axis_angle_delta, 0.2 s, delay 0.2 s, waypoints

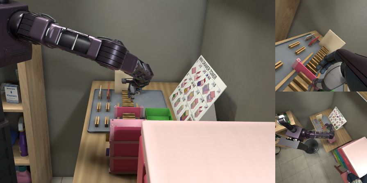R 428 -343 921, 0 13 -99, 69 72 9, 18, tips 13 24 104, 20 55 105, 5 55 106, -8 34 56, -18 33 50. Base. Camera -577 -1084 1525, 74 52 -42, 59 -80 5

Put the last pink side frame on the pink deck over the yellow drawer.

position: 3.1 3.5 -5.1; rotation: 0.66 0.55 -0.51 9.7; gripper: 1.9; thumb: 0.0 0.0 0.0; index: 0.0 0.0 0.0; middle: 0.1 0.1 0.0; little: 0.0 0.0 0.0
base: 0.0 0.0 0.0
